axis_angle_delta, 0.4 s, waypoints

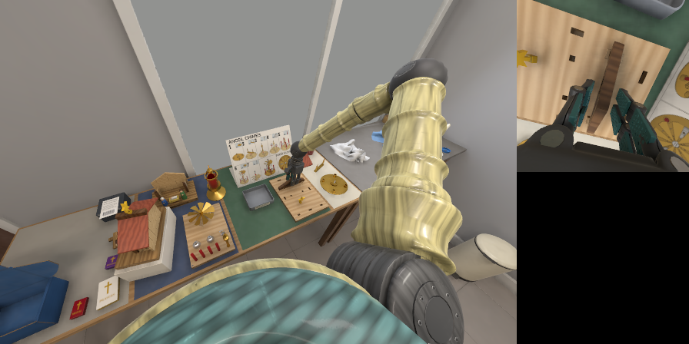R 614 -566 48, 0 1 -100, 100 -9 0, 40. Base. Camera 120 -42 825, 60 -35 -72, -50 -86 0

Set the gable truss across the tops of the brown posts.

position: 0.0 0.0 -0.4; rotation: 0.49 -0.69 0.54 0.1; gripper: 0.0
base: 0.0 0.0 0.0
